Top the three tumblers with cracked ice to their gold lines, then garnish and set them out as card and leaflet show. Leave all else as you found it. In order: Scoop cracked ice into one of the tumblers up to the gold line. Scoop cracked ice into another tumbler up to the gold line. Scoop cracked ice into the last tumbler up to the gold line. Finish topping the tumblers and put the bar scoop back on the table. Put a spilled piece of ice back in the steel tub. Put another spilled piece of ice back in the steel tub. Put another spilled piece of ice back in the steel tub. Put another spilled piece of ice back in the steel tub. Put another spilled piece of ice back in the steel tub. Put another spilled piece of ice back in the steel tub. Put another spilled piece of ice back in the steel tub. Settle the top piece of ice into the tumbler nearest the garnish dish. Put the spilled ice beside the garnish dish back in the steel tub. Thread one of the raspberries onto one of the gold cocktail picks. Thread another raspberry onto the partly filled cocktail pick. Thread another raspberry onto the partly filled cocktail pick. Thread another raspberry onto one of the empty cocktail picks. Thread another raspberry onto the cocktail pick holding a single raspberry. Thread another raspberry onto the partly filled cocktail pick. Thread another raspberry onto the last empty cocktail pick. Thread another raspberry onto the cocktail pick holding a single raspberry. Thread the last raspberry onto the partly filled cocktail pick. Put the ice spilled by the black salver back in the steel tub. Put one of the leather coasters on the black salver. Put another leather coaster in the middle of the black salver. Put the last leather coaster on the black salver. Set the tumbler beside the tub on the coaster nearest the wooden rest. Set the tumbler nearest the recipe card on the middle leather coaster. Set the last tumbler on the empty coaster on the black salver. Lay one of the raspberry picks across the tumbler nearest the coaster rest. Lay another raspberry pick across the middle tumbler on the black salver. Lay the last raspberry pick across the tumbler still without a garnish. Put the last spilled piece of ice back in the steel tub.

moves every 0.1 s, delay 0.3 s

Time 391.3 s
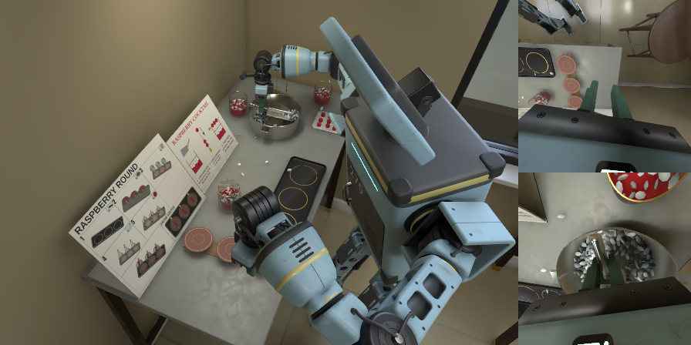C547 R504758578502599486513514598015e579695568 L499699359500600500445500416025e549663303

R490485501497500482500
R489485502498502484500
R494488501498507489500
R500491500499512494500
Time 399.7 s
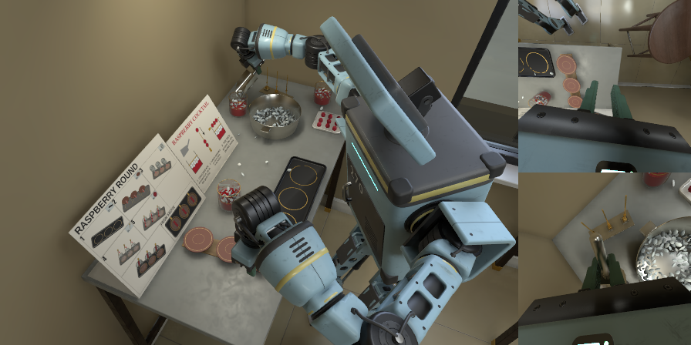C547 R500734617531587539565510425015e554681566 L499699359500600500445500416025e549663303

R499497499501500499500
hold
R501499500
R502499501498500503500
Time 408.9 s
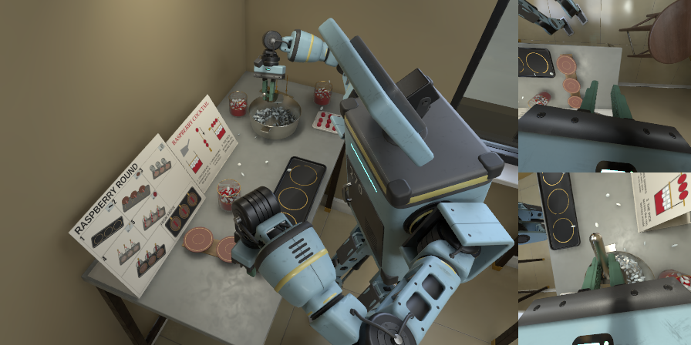C547 R509728553495590456406511533015e587692568 L499699359500600500445500416025e549663303

R500516500495501502500e503506499
R502512504496500502500e502506499
R502511505496500502500e503504499
R502512505496500501500e502504499
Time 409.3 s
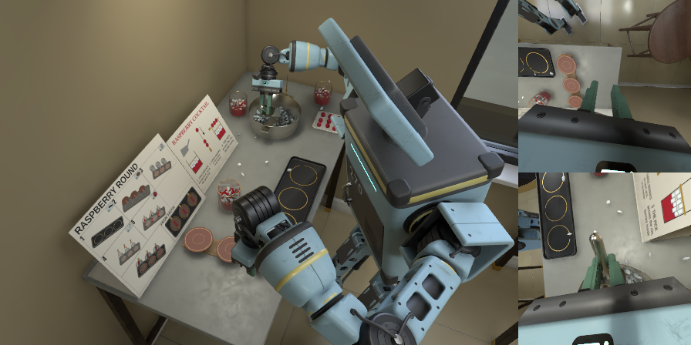C547 R507739548492585448406511532015e587693568 L499699358500600500445500416025e549663303

R502508505e502504499
R503508505499500501500
R503507505
R502506506
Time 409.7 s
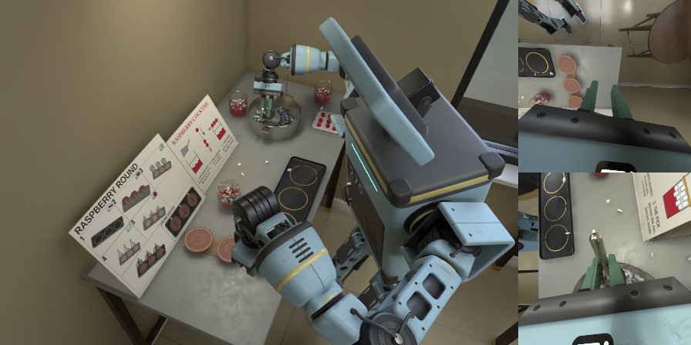C547 R508744551490581443405510531015e588695568 L499698359500600500445500416025e549663303

R502506506
R502506506
R503506505
R503506505
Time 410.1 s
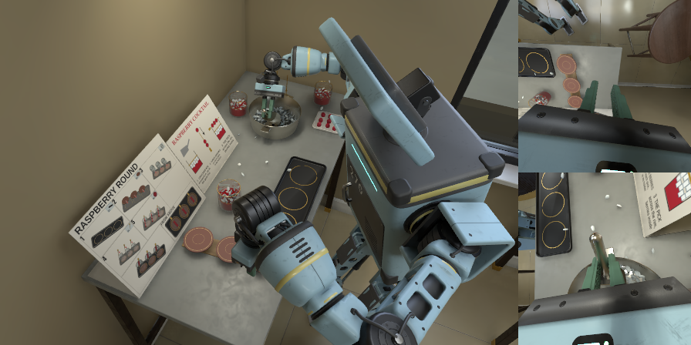C547 R509747553489581442405509531015e589696568 L499698359500600500445500416025e549663303

R502506506501500499500
R502507506504500498500
R503509507507500497500
R504510508509500496500
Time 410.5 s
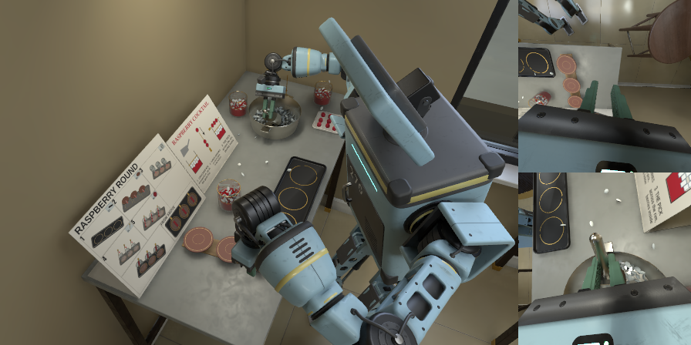C547 R510750555490581443405510531015e589696567 L499699358500600500445500416025e549663303

R504512508510500496500
R504512508510500496500
R503511508509500496500
R503511507509500496500
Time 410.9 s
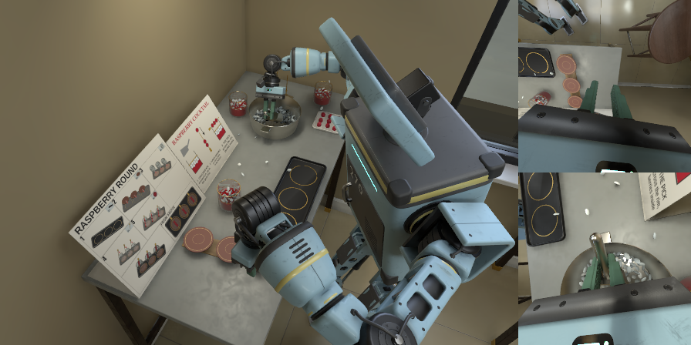C547 R511753558493587451406511532015e588694568 L499699358500600500445500416025e549663303

R503511506509500496500e498500500
R503509506507500497500e499501500
R502508505506500498500
R502507504506500498500
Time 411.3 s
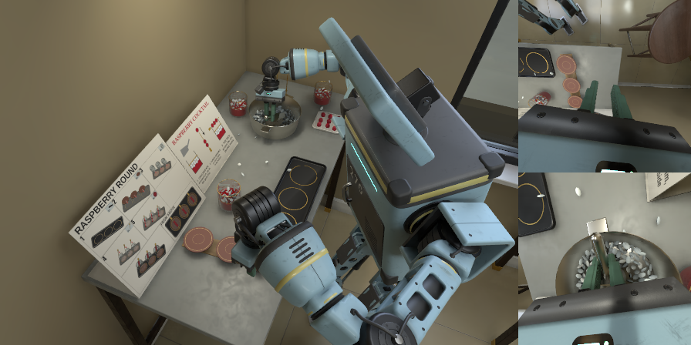C547 R513758562500594467407512534015e587692568 L499699358500600500445500416025e549663303

R502508504505500497500
R501506505505500498500
R502506505505500498500
R502504503504500498500
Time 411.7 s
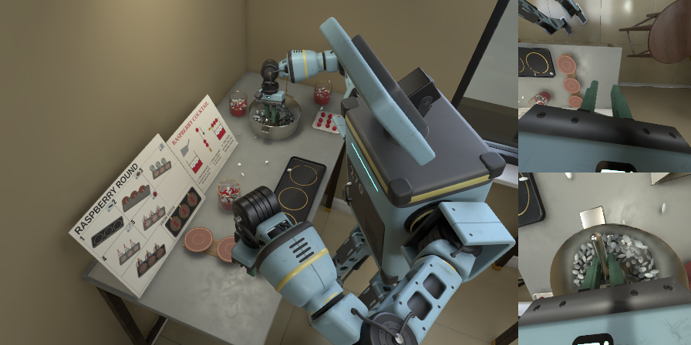C547 R514761564504597475407512535015e586691569 L499699358500600500445500416025e549663303

R501500501504500498500
R500495499504500498500
R499491497505500498500
R498489497507500497500
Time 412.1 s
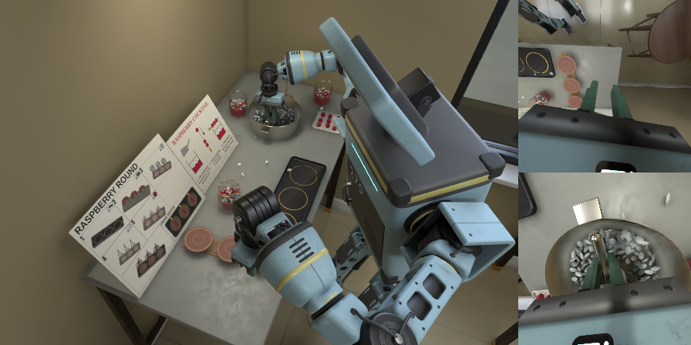C547 R514763565508598483408513536015e584690569 L499699358500600500445500416025e549663303

R498488496510500495500
R498489495512500494500
R498490494514500493500
R498490495516500493500
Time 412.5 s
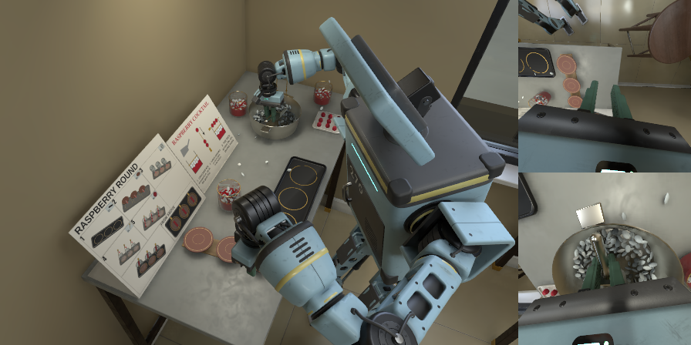C547 R514759564511599492408513537015e583689569 L499698359500600500445500416025e549663303

R497488494517499493500
R497486493517500492500
R500486495516501493500
R505487500513501494500
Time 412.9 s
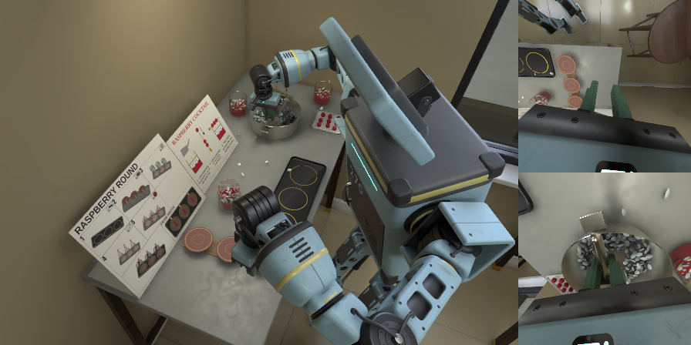C547 R513755562521597514410514540015e576686569 L499699359500600500445500416025e549663303

R517492514507503496500
R528497527503505498500e532506503
R537501533500506499500e542503502
R540502531500506500500e542492500
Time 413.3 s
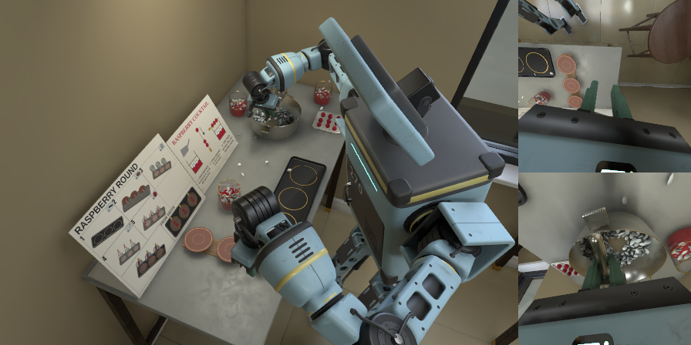C547 R513750560529590533411513544015e567684569 L499699358500600500445500416025e549663303

R541500528500509500500e540486498
R541498522500511500500e536487496
R536495514500514499500e529487495
R531494507501517499500e520486495
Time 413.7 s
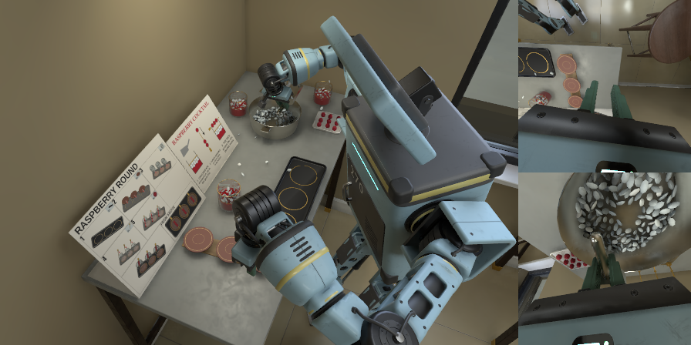C547 R530749575534589532416513553015e583684569 L499699359500600500445500416025e549662303

R527496501501518499500e516487496
R524498498500517500500e516491496
R523501499500513500500
R520502501500509499500
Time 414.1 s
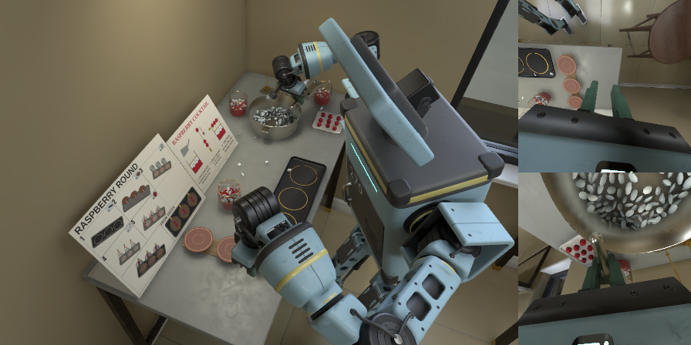C547 R546747581541588523431513571015e596678567 L499699359500600500445500416025e549663303

R512501501
hold
hold
hold
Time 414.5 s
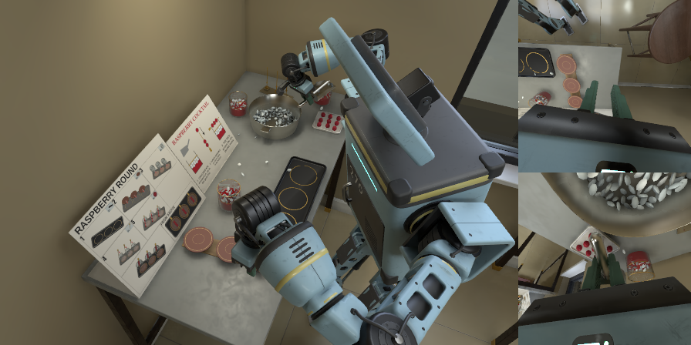C547 R555747581544588516444513582015e603675566 L499698359500600500445500416025e549663303

hold
hold
R496499507499500501500
R491499514498500503500
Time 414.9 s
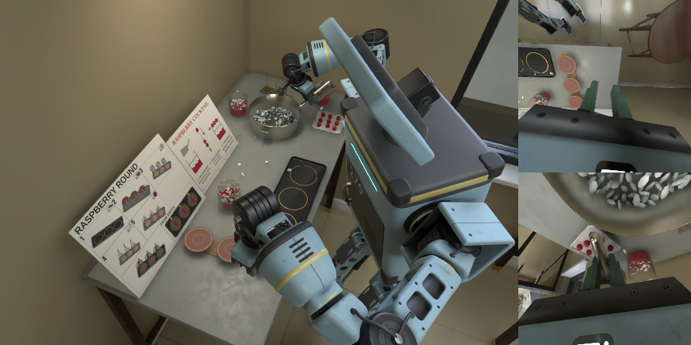C547 R555747581544588516444513582015e604675565 L499699359500600500445500416025e549663303

R485500522497500505500
R480499528496500506500e489508504
R480498529495500507500e489509504
R483498526495500508500e493507502
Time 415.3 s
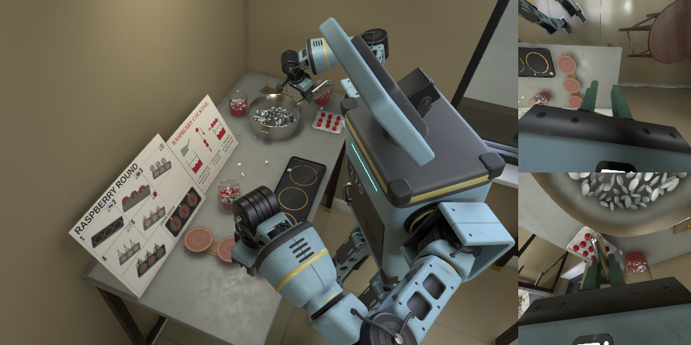C547 R553747585542590513444514582015e603675566 L499699358500600500445500416025e549663303

R490497517494500510500
R496495508493500512500
R500493504492500513500
R502492502492500512500
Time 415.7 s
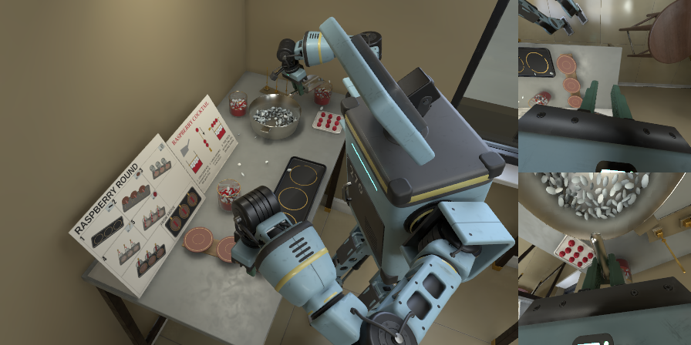C547 R545747597531595506443514581015e598678567 L499699359500600500445500416025e549663303

R503492502492500511500
R503492502492500510500
R503492502493500509500
R503493502494500509500e509509497
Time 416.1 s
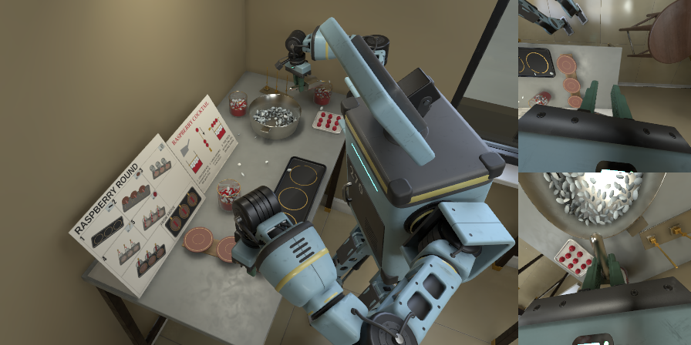C547 R545744598513599494440513579015e604680566 L499698359500600500445500416025e549663303

R503494502494500508500e507510497
R503494502494500507500
R503494502495500507500
R503495502496500506500
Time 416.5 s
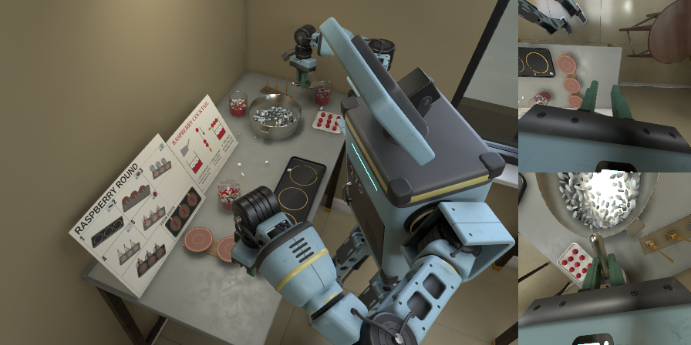C547 R546741599499599483438513578015e609683564 L499698358500600500445500416025e549663303

R503496502496500505500
R502496502497500504500
R502496502497501504500
R502496502497500504500
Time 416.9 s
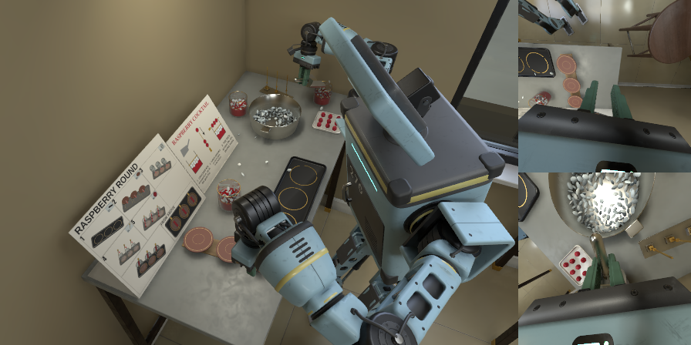C547 R548738600489596476437512576015e611686563 L499698359500600500445500416025e549663303

R503495502497500504500
R503495502497500504500
R503496502497500505500
R503496502497500505500
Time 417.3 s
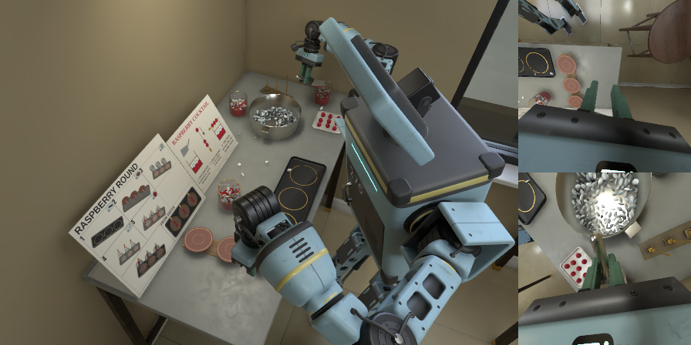C547 R549737601484594471436512576015e612687562 L499699359500600500445500416025e549663303

R503496502497500504500
R503496502497500504500
R503496502496500505500
R504495503496500505500
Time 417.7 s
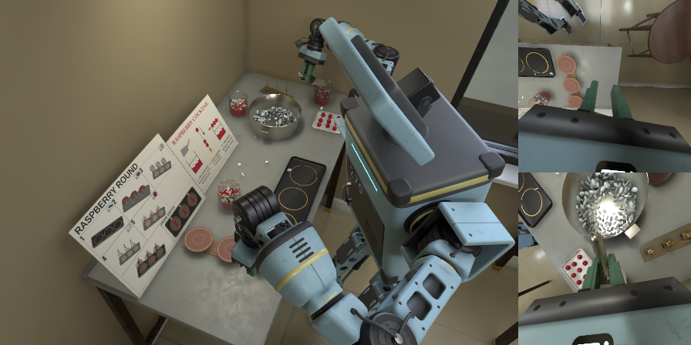C547 R550735602476591466435511576015e613688562 L499699359500600500445500416025e549663303

R504495504496500505500
R504495503496500505500
R504495503497500505500
R504496503497500505500
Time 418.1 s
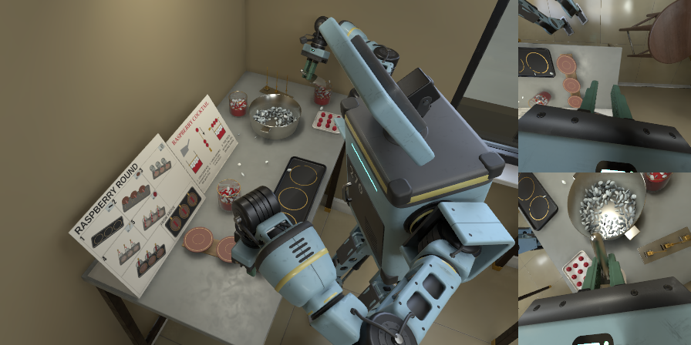C547 R552733603470587461435511575015e613690562 L499699359500600500445500416025e549663303

R503497502497500504500e500497500
R502497501
R501497501499500501500
hold
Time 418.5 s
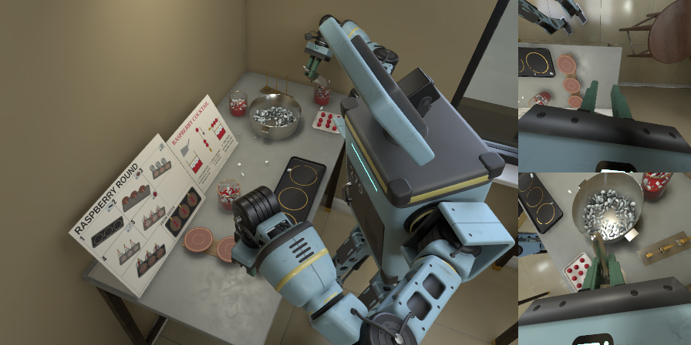C547 R554731604463582457434510574015e612691562 L499699359500600500445500416025e549663303

R499499499502500498500
R497499497504500495500
R494500495507500490500
R491501493509500487500
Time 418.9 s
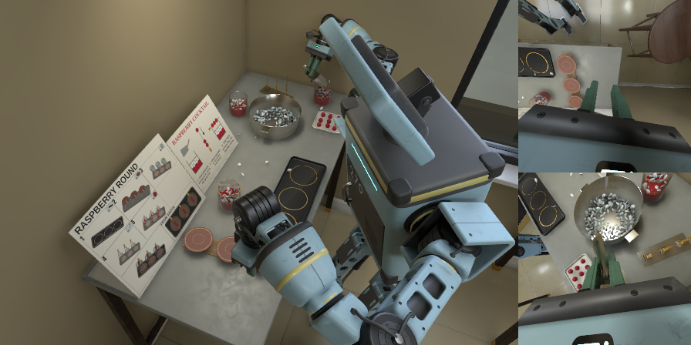C547 R554730605462581456434510574015e612690562 L499699359500600500445500416025e549663303

R490503492510500485500
R491505493511500485500
R491508494511500485500
R492511494511500485500
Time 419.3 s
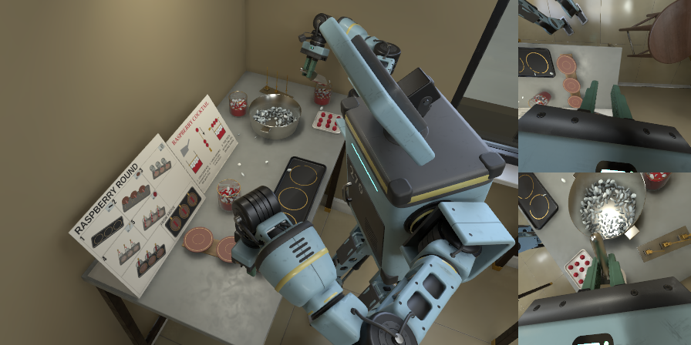C547 R551730603473589464435511575015e613685562 L499699359500600500445500416025e549663303

R493512493511500485500
R495511491511500485500
R502511484511500484500
R508512476511500484500e497490500
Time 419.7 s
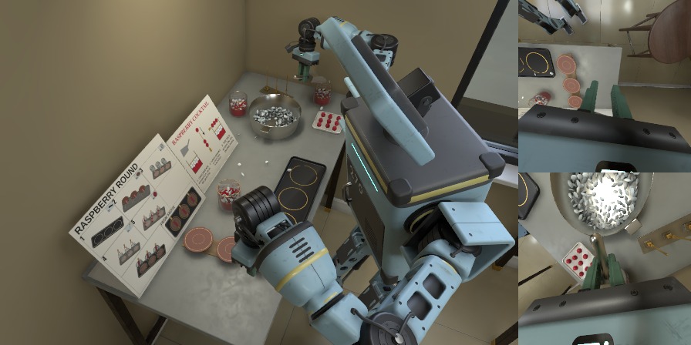C547 R547735599498598482438513578015e610678563 L499699359500600500445500416025e549663303

R513512470511500485500e500491499
R515511468510500486500e499490499
R513508474508500489500e497492500
R508505482505500492500
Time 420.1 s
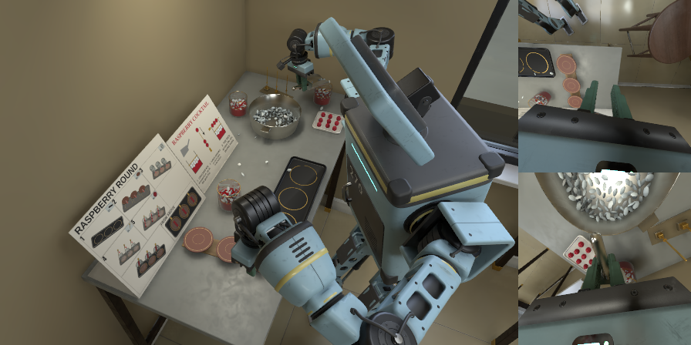C547 R547739593519598497441513580015e607673564 L499699359500600500445500416025e549663303

R504502491502500495500
hold
R500500500
hold
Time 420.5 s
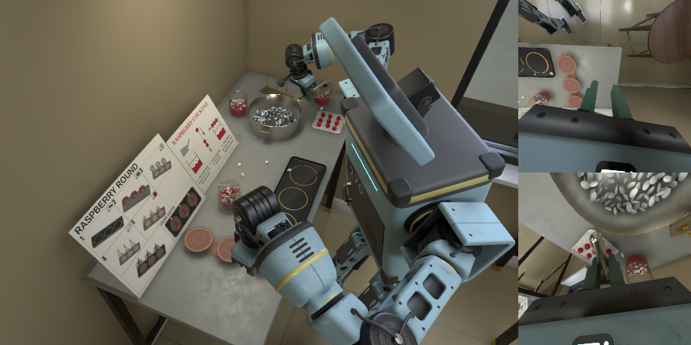C547 R553743581535593510443513581015e606669564 L499698358500600500445500416025e549663303

hold
hold
hold
hold
